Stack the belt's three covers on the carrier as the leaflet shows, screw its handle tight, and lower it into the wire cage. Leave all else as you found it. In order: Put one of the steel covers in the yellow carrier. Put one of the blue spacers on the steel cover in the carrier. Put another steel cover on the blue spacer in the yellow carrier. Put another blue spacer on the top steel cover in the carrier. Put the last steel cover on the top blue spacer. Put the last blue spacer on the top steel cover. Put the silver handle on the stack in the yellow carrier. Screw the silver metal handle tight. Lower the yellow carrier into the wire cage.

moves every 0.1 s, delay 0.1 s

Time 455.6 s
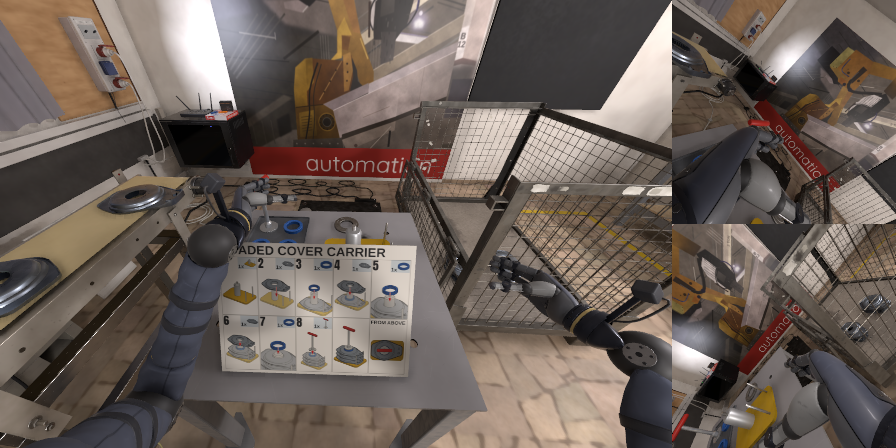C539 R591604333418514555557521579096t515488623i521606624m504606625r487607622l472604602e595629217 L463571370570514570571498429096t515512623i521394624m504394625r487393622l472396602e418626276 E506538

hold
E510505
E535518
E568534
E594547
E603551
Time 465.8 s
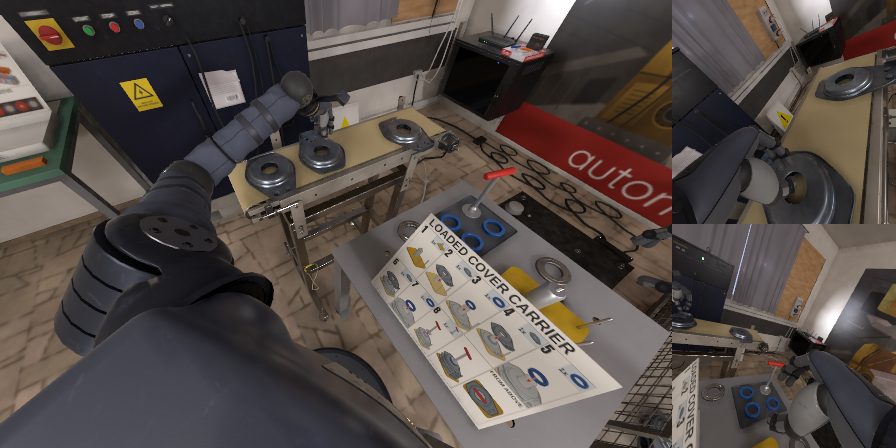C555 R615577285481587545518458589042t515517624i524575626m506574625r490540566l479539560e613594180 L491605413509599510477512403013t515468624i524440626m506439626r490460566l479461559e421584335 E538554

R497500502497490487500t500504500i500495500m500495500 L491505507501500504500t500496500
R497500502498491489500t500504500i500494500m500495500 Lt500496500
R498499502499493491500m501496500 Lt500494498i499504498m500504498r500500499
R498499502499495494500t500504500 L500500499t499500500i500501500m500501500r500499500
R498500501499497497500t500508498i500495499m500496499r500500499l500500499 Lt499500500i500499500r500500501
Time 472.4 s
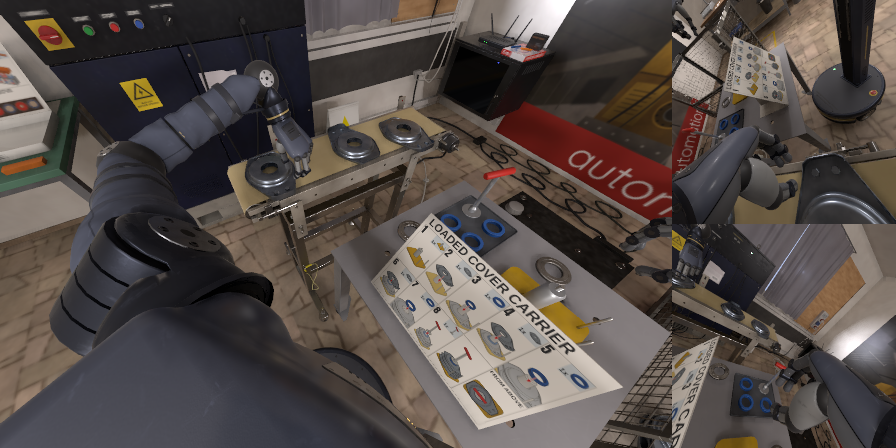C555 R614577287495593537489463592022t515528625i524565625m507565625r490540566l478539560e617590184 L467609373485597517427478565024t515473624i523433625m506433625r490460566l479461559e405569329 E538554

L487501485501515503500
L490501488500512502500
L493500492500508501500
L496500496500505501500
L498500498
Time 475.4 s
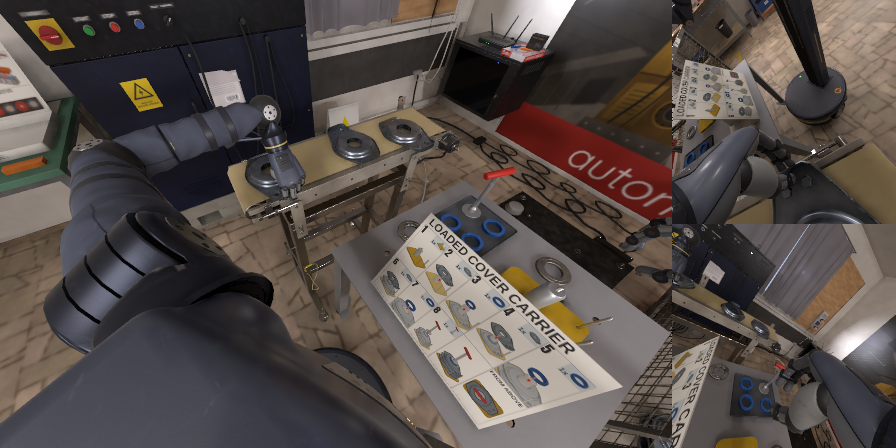C555 R614577287495593537489463592022t515528625i524565625m507565625r490540566l478539560e617590184 L461623365486597522447474581005t515464626i524444626m506443626r490460566l479461559e400566326 E538554

Lt503472488i497511495m499514494r500500497l500500498
Lt506458477i496518491m498519490
Lt507455473i496520490m498520488r500500497l501500497
Lr500500497
Lr500500497l501499498
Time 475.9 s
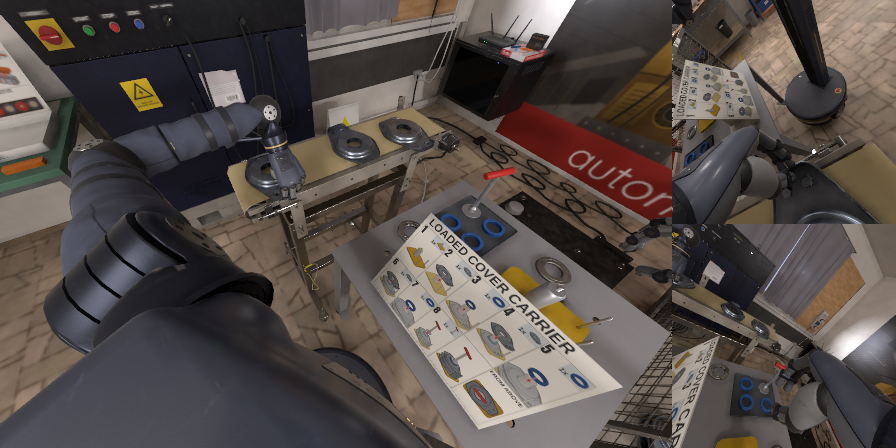C555 R614577287495593537489463592022t515528625i524565625m507565625r490540566l478539560e617590184 L461623365486597522447474581001t515462625i523446625m507445625r490460563l479461557e400566326 E538554

Lm497520489r500500497l500500498
Lr500500497l500500498
hold
L505502498500498500500r500499498l500499498
L514502496500495501500
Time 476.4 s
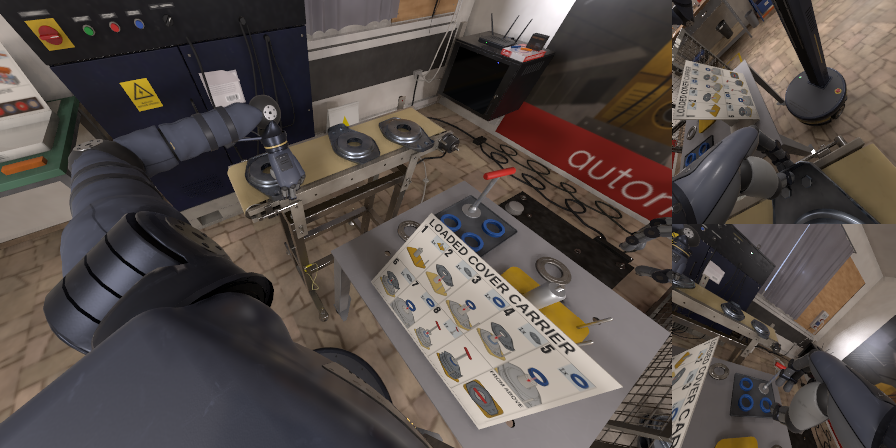C555 R614577287495593537489463592022t515528625i524565625m507565625r490540566l478539560e617590184 L461623365486597521447475581001t515462625i522446625m507445625r490460559l479460554e400566326 E538554

L524503493500493500500
L534503490500490500500m498518489r499499498l500499499
L537503490500488500500
L536503495500486500500
L532503500500485499500m499516490r500498499l500499499
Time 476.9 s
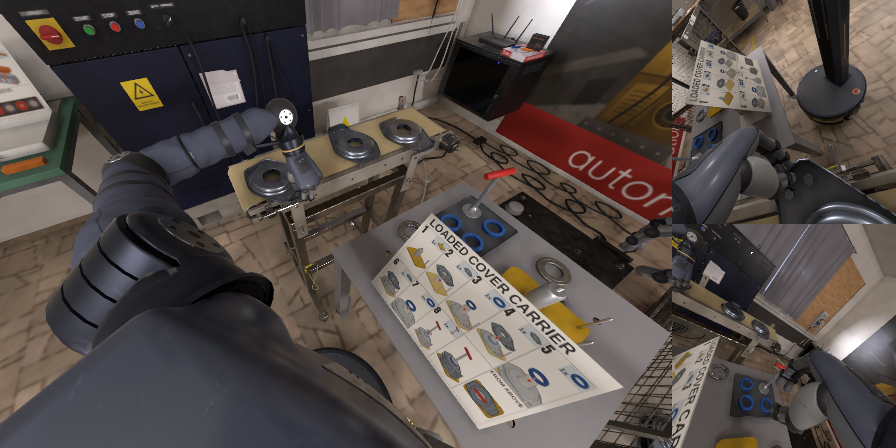C555 R614577287495593537489463592022t515528625i524565625m507565625r490540566l478539560e617590184 L474623362481596519434473570000t516463625i522447624m505448623r490459556l478459552e406574328 E538554

L528502504500485499500
L525502507500485499500
L523502510500485499500
L520501514500485499500
R501500500 L516500517500485499500
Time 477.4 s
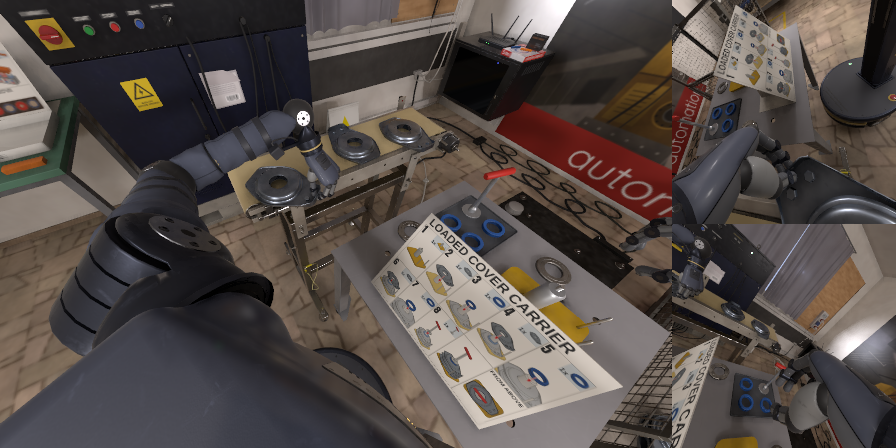C555 R614577287495593537489463592022t515528625i524565625m507565625r490540566l478539560e617590184 L485624365477596514419474552000t518463625i522446625m507449623r490457556l478458551e414582332 E538554

L514501518501485500500
L512501519501486500500t502456473i497521489m498515491
L510501520500485499500
L508501522500485499500
L506501522501485500500
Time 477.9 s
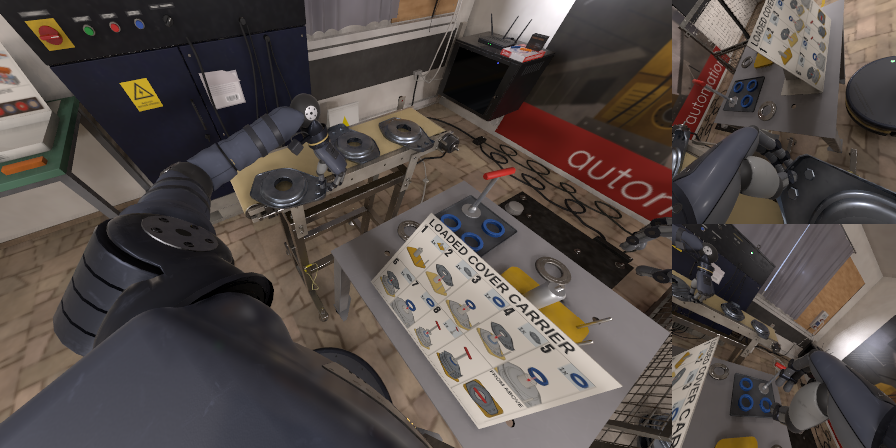C555 R614577287495593537489462592022t515528625i524565625m507565625r490540566l478539560e617590185 L491624374475597507407474527000t519462625i523445625m506449623r490457556l478458551e421585334 E538554

L505501522501485500500
L503502522500485500500
L502502523500485500500t500456474m499513492
L500502524500486500500
L499503524500486500500
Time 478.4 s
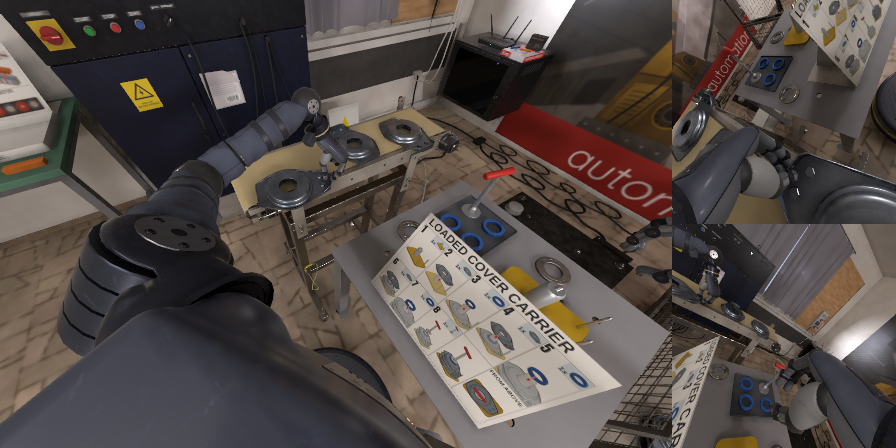C555 R614577287495593537489462592022t515528625i524565625m507565625r490540566l478539560e617590185 L493624386474597499403474498000t520462625i523445625m506450623r490457556l478458551e426585337 E538554

L498504523500485500500
L497504523501485501500t497456474m498512493
L495504524501485501500
L494504523500486500500
L492504523500486500500
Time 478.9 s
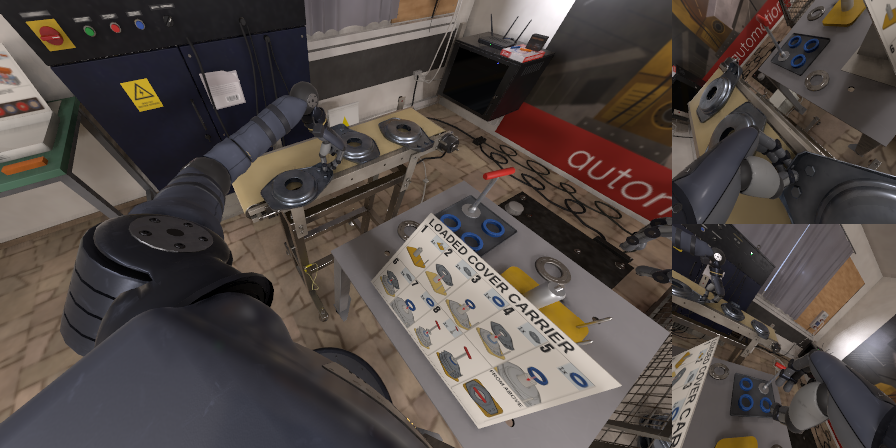C555 R614577287495593537489462592022t515528625i524565625m507565625r490540566l478539560e617590185 L492623397475597492408474472000t521462625i523444625m507450623r490457556l478458551e429585339 E538554

L491504522500485501500
L489504522500485501500
L488504522501486501500t495456474m498511493
L487504521501486501500
L486504520500485501500
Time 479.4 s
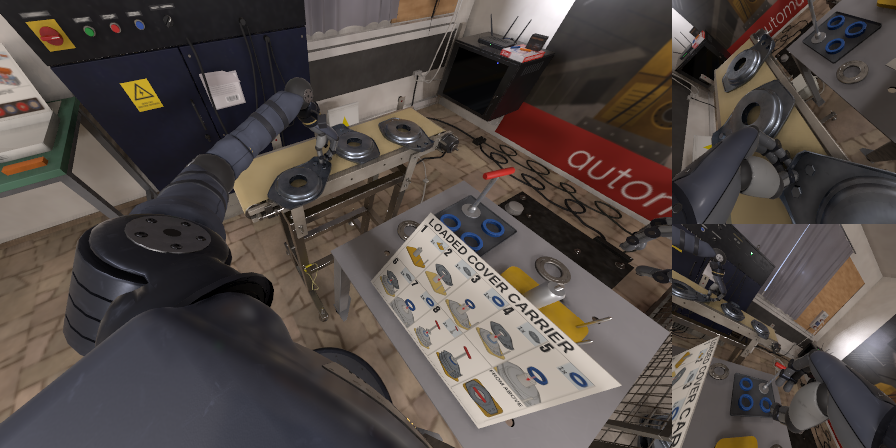C555 R614577287495593537489462592022t515528625i524565625m507565625r490540566l478539560e617590185 L488623406479597486419474448000t521462625i523444625m505451623r490457556l478458551e432584340 E538554

L485504520500485501500
L484504519500485501500
L482504517500485501500t494457474i496524488m501511493
L481504516500486501500
L479504516500486501500
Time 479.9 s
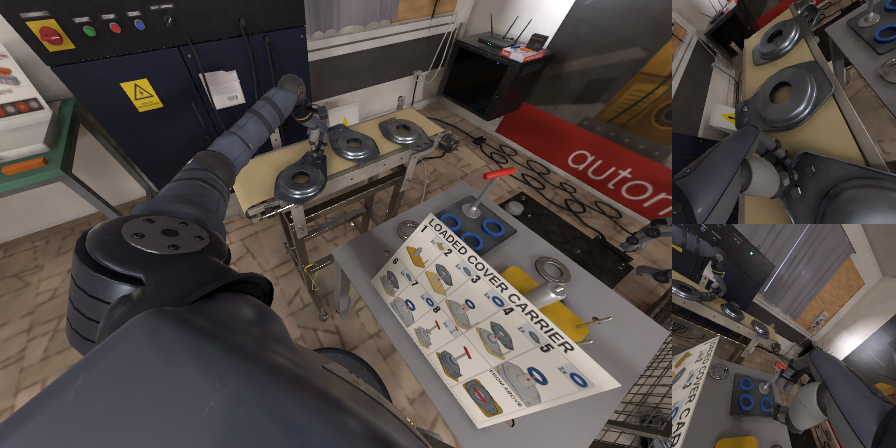C555 R614577287495593537489462592022t515528625i524565625m507565625r490540566l478539560e617590185 L481623415484597480436475427000t520462625i522444625m505451623r490457556l478458551e432583341 E538554

L477504516500485501500t493457474m499510494
L474504516500486501500
L471504516500489501500
L472504514500493501500t492457474m498509494
L474504511
